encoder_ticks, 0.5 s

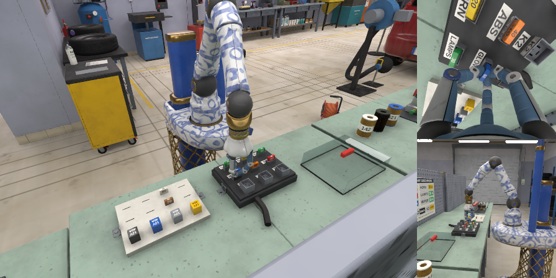R joints -2 22 -15 121 10 38 -21, 438 -75 922, 2 0 -100, 100 2 2, 2, tips 0 -13 144, 3 6 144, -6 6 144. Torso joints 542. Base. Camera 916 -417 1450, -74 37 -56, 47 88 -4
2028,2293,1874,3423,2157,2480,1810,2,0,-13,144,3,6,144,-6,6,144,542,0,0,2048

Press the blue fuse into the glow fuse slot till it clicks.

2029,2290,1873,3425,2155,2483,1810,0,0,-12,144,2,6,144,-5,6,144,540,0,0,2048
